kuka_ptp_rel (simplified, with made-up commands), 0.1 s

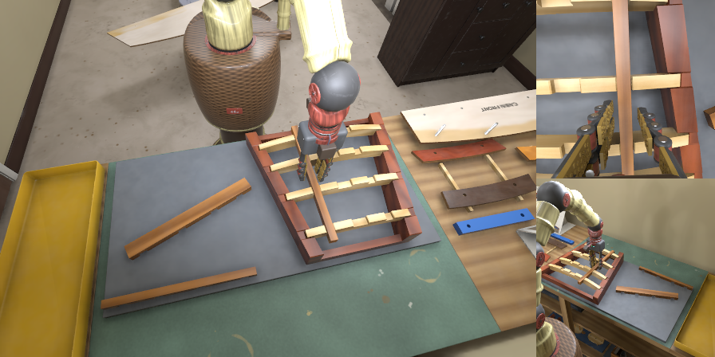R joints -22 20 29 86 0 45 12, 585 228 99, 0 1 -100, 18 -98 -1, 36. Torso joints 245. Base. Camera 942 99 684, -51 2 -86, 4 100 1

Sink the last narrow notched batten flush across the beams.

PTP_REL {A1 -0.02, A2 -0.15, A3 -0.08, A4 0.04, A5 0.00, A6 0.18, A7 0.02}
